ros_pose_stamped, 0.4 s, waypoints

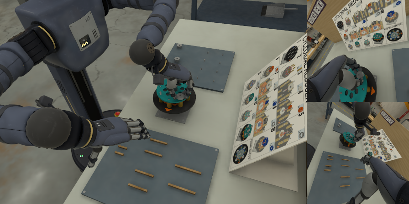R 539 -361 192, 0 0 -100, 34 94 0, 96, tips 15 -26 115, 21 119 115, 4 121 117, -12 121 113, -28 117 92. L 564 -59 116, 0 0 -100, -70 -72 0, 17, tips 14 -30 124, 24 -63 125, 6 -63 125, -10 -40 65, -21 -39 59. Base. Camera 830 -571 707, -41 55 -73, 85 51 -9
right_pose: {position: {x: 0.5389, y: -0.3608, z: 0.1919}, orientation: {x: 0.174, y: 0.985, z: 0.001, w: 0.001}}
right_gripper: {position: 0.0960}
right_thumb: {thumb_x: 0.0151, thumb_y: -0.0263, thumb_z: 0.1148}
right_index: {index_x: 0.0214, index_y: 0.1194, index_z: 0.1152}
right_middle: {middle_x: 0.0040, middle_y: 0.1205, middle_z: 0.1166}
right_ring: {ring_x: -0.0120, ring_y: 0.1206, ring_z: 0.1128}
right_little: {little_x: -0.0282, little_y: 0.1172, little_z: 0.0920}
left_pose: {position: {x: 0.5644, y: -0.0592, z: 0.1164}, orientation: {x: -0.926, y: 0.377, z: -0.002, w: 0.000}}
left_gripper: {position: 0.0174}
left_thumb: {thumb_x: 0.0145, thumb_y: -0.0305, thumb_z: 0.1244}
left_index: {index_x: 0.0239, index_y: -0.0631, index_z: 0.1255}
left_middle: {middle_x: 0.0061, middle_y: -0.0628, middle_z: 0.1248}
left_ring: {ring_x: -0.0100, ring_y: -0.0404, ring_z: 0.0647}
left_little: {little_x: -0.0212, little_y: -0.0394, little_z: 0.0586}
base: {forward: 0.0000, left: 0.0000, turn_left: 0.000}

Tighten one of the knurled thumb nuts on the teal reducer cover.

right_pose: {position: {x: 0.5388, y: -0.3608, z: 0.1917}, orientation: {x: 0.179, y: 0.984, z: 0.001, w: -0.001}}
right_thumb: {thumb_x: 0.0149, thumb_y: -0.0259, thumb_z: 0.1146}
right_middle: {middle_x: 0.0040, middle_y: 0.1202, middle_z: 0.1165}
right_little: {little_x: -0.0280, little_y: 0.1182, little_z: 0.0914}
left_pose: {position: {x: 0.5639, y: -0.0590, z: 0.1136}, orientation: {x: -0.865, y: 0.502, z: 0.002, w: 0.000}}
left_gripper: {position: 0.0000}
left_thumb: {thumb_x: 0.0178, thumb_y: -0.0559, thumb_z: 0.1151}
left_index: {index_x: 0.0214, index_y: -0.0480, index_z: 0.1205}
left_middle: {middle_x: 0.0052, middle_y: -0.0524, middle_z: 0.1206}
left_ring: {ring_x: -0.0100, ring_y: -0.0404, ring_z: 0.0605}
left_little: {little_x: -0.0202, little_y: -0.0394, little_z: 0.0556}
base: {forward: -0.0003, left: 0.0000, turn_left: 0.000}
